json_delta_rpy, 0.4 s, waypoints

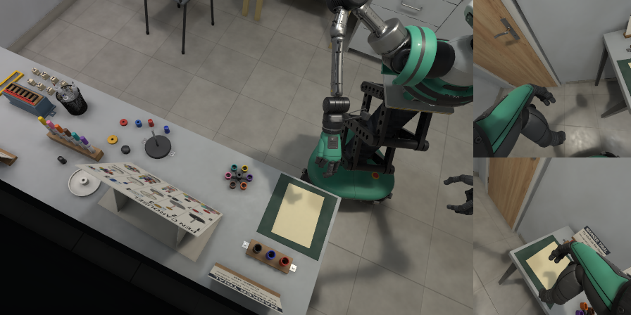R 378 -427 165, 3 2 -100, 100 8 3, 62, tips 15 8 124, 24 83 126, 6 86 125, -10 40 66, -21 39 60. L 484 -62 247, -17 -22 -96, -97 -12 20, 62, tips 15 -8 124, 23 -83 126, 6 -86 125, -10 -40 66, -21 -39 60. Base. Camera 837 -770 1072, -44 3 -90, -8 99 7

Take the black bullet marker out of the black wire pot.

{"right": {"position": {"x": 25.2, "y": -12.6, "z": 27.8}, "rotation": {"roll": 1.5, "pitch": -2.7, "yaw": 7.7}, "grip": 0.36, "thumb": {"thumb_x": 0.0, "thumb_y": 14.4, "thumb_z": 0.1}, "index": {"index_x": 0.1, "index_y": -11.9, "index_z": 0.0}, "middle": {"middle_x": 0.0, "middle_y": -13.3, "middle_z": 0.0}, "ring": {"ring_x": 0.0, "ring_y": 0.2, "ring_z": -0.1}, "little": {"little_x": 0.2, "little_y": 0.0, "little_z": 0.0}}, "left": {"position": {"x": 0.7, "y": 22.3, "z": 8.5}, "rotation": {"roll": -16.9, "pitch": 17.0, "yaw": 9.4}, "grip": 0.37, "thumb": {"thumb_x": 0.0, "thumb_y": -14.4, "thumb_z": 0.1}, "index": {"index_x": 0.0, "index_y": 10.8, "index_z": 0.0}, "middle": {"middle_x": 0.0, "middle_y": 13.3, "middle_z": 0.0}, "ring": {"ring_x": -0.1, "ring_y": 0.0, "ring_z": -0.1}, "little": {"little_x": 0.2, "little_y": 0.0, "little_z": 0.0}}}
